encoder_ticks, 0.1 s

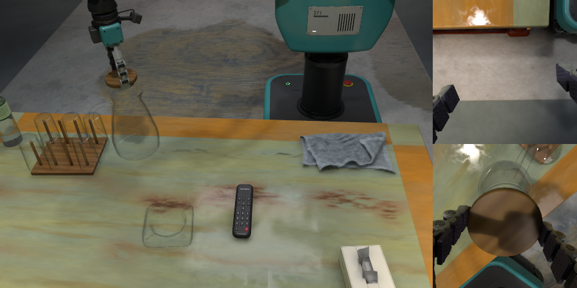R joints 41 58 123 0 90 19, 541 -618 257, 0 0 -100, -86 -51 0, 86. L joints 27 40 140 15 94 -107, 521 357 273, 5 -26 -97, -99 -17 0, 116. Torso joints 9. Camera 1517 -211 845, -76 -12 -64, -11 99 -7
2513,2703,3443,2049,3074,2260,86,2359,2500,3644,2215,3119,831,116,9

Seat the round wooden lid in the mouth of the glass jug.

2514,2719,3478,2051,3070,2258,70,2359,2500,3644,2215,3119,831,116,9
